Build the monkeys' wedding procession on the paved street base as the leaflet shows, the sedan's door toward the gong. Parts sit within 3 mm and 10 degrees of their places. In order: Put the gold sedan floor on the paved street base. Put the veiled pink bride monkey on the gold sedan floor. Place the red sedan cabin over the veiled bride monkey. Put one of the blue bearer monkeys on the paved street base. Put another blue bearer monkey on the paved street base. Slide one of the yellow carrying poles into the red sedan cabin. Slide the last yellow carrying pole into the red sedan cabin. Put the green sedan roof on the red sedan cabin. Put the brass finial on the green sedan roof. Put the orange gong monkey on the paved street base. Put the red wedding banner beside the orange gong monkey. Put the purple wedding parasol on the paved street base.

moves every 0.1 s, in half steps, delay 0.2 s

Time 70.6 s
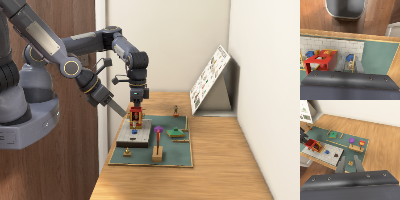C515 R482598577566571526537500407026e395497543 L490626652500600500505500600025e459554723

hold
L499502501
L499502501
L499504501
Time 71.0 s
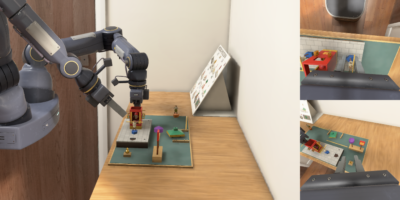C515 R482598577566571526537500407026e395497543 L490627652500600500505500600025e459555723

hold
L497504500
hold
L499498501
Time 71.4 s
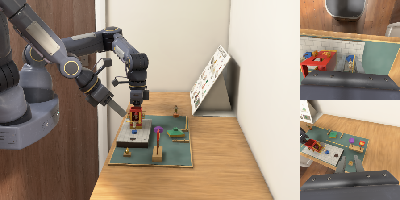C515 R481598577566571526537500407026e395497543 L490628652500600500505500600025e459555723

L497498500
hold
hold
hold
hold
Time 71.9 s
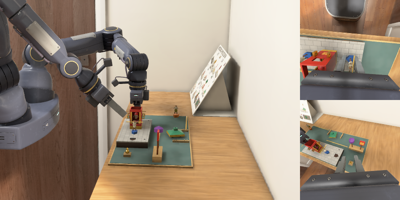C515 R482598577566571526537500407026e395497543 L490628652500600500505500600025e459555723

hold
L499498499499502496500
L500496500499504490500
hold
L499498501499500496500
hold
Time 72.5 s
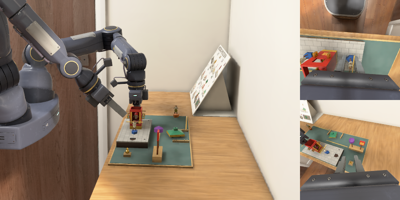C515 R481598577566571526537500407026e395497543 L490628652505600500507500600025e458554723

L499500501
hold
L497502500
L497502500
